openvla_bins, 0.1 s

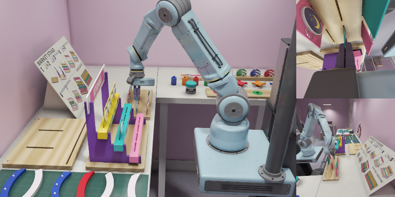R -50 -6 1383, -1 98 19, 100 2 -5, 1. Base. Camera 1498, 0 -90 -44

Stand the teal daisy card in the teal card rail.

129 118 124 128 128 128 0 128 128 128
